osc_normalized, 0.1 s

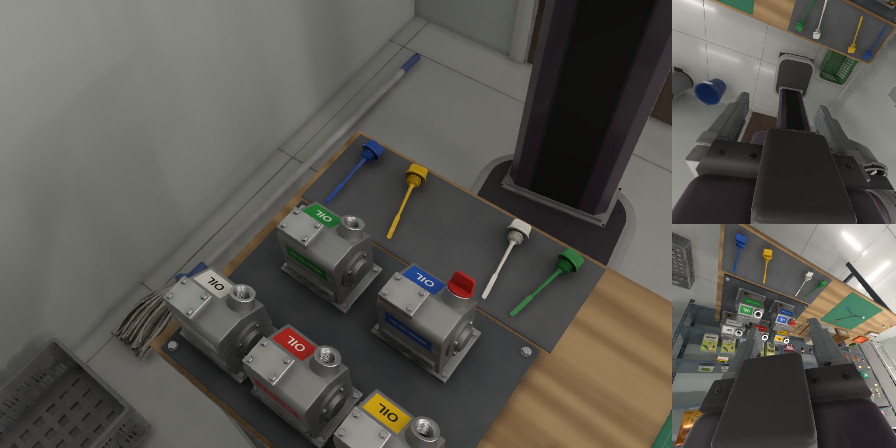R 360 -123 337, 32 23 -92, -51 86 4, 69. L 316 150 435, 0 0 -100, 0 -100 0, 94. Camera 901 136 771, -42 -35 -84, -52 85 -10

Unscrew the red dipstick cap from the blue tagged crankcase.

[0.094, 0.072, -0.078, -0.084, -0.041, 0.105, -0.34, 0.000, 0.000, 0.000, 0.000, 0.000, 0.000, -1.00]
